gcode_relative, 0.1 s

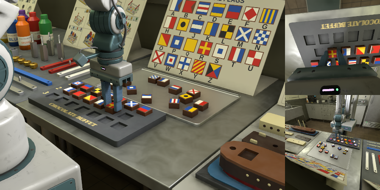R 417 115 40, 0 0 -100, -10 99 0, 29. Camera -62 -542 423, 61 68 -41, 74 -67 -2

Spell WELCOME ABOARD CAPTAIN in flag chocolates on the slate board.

G91 G1 X0.9 Y0.0 Z-0.7 A0.0 B0.0 C0.0 S0.0
